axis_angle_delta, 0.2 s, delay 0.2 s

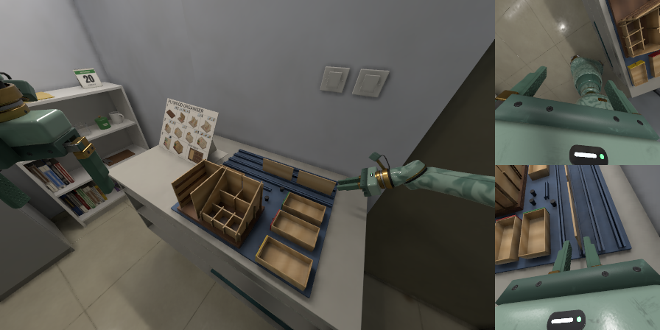R 517 -495 94, 56 55 -61, 70 -71 0, 24. L 402 219 361, 0 0 -100, 0 -100 0, 110. Base. Head -14 38. Camera 154 -21 555, 77 -19 -61, -24 -97 0

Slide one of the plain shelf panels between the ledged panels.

right position: 1.6 1.5 -2.2
left position: 0.0 0.0 0.0
base: 0.0 0.0 0.0
